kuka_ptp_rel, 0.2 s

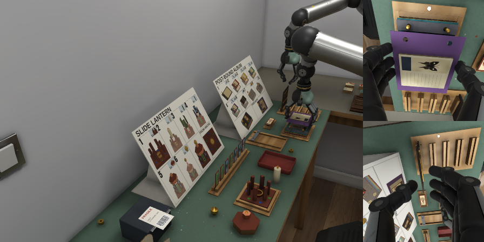R joints 123 35 -127 97 -70 27 -29, 556 -234 172, -3 4 -100, -100 5 3, 18, tips 0 -19 145, 23 17 147, 0 17 147, -23 17 147. L joints 107 3 -114 102 -63 13 8, 439 -43 67, -3 -2 -100, 100 -1 -3, 96, tips 0 60 145, 23 -54 146, 0 -53 146, -23 -54 147. Torso joints 709. Base. Camera 213 1349 785, 47 -75 -47, -86 -51 -5

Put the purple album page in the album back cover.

R: PTP_REL {A1 -1.24, A2 -0.29, A3 -0.52, A4 0.66, A5 1.09, A6 -2.91, A7 -0.62}
R: GRIP(18.7)
L: GRIP(81.1)
